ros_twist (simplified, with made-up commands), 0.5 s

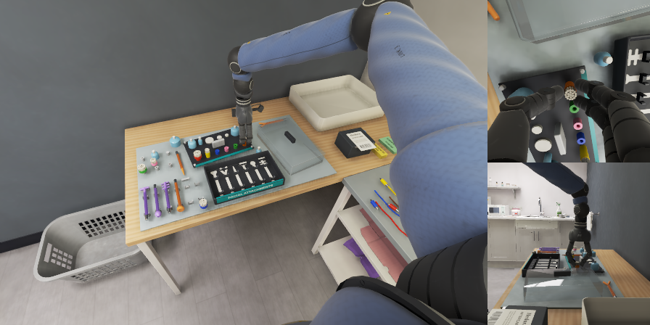R 884 -346 64, -3 0 -100, -98 21 3, 16, tips 0 -20 177, 15 19 179, -15 19 178. Camera 132 -37 765, 63 -26 -73, -38 -93 0

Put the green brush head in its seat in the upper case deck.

twist: {linear: {x: 0.001, y: 0.018, z: 0.077}, angular: {x: 0.00, y: 0.00, z: 0.00}}
gripper: {position: 0.016}
thumb: {thumb_x: 0.000, thumb_y: 0.000, thumb_z: 0.000}
index: {index_x: 0.000, index_y: 0.001, index_z: -0.002}
middle: {middle_x: 0.000, middle_y: -0.002, middle_z: 0.000}
